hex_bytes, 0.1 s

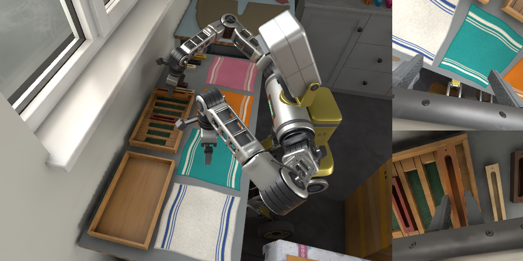R -121 857 921, -24 97 6, 23 0 97, 24. L 37 706 494, 0 100 0, 0 0 100, 110. Base. Camera 931, 0 78 62, 100 0 0

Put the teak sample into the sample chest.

7E57F985C800800800FFF800800800800800800000800800800
